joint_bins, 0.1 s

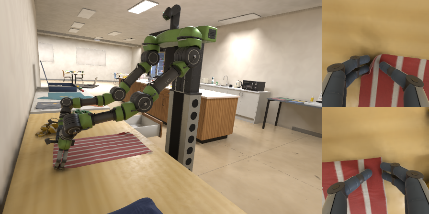R joints 4 36 49 38 -75 77, 728 -205 816, 24 -8 -97, -6 -100 6, 17, tips 0 -15 141, 12 18 144, -12 20 144. L joints -4 41 39 39 -68 76, 751 122 817, 28 6 -96, -1 -100 -7, 19, tips 0 16 142, 12 -19 145, -12 -20 145. Torso joints 647. Base. Camera 784 1032 1309, -54 -81 -21, -84 54 7

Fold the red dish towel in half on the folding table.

128 128 128 128 128 128 0 128 126 129 128 128 128 128 128 128 128 128 129 128 128 128 0 128 130 130 128 128 128 128 128 128 128 128 128 128
